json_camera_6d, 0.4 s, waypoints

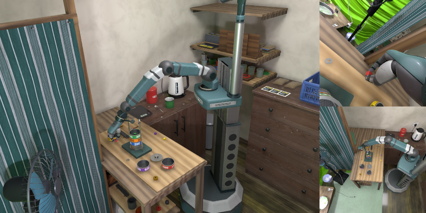R -294 217 1767, 2 81 59, -80 36 -47, 3, tips 15 33 124, 17 58 125, 6 44 66. Base. Camera 1116, -5 -88 -46
{"arm": {"position": [-0.294, 0.217, 1.767], "rotation": [0.596, 0.468, -0.653, -0.803, 0.363, -0.473], "gripper": 0.003, "thumb": [0.015, 0.033, 0.124], "index": [0.017, 0.058, 0.125], "middle": [0.006, 0.044, 0.066]}, "base": [0.000, 0.000, 0.000]}

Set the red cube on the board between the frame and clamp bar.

{"arm": {"position": [-0.291, 0.139, 1.820], "rotation": [0.496, 0.492, -0.716, -0.867, 0.321, -0.380], "gripper": 0.000, "thumb": [0.017, 0.048, 0.119], "index": [0.019, 0.043, 0.120], "middle": [0.006, 0.045, 0.063]}, "base": [0.000, 0.000, 0.000]}
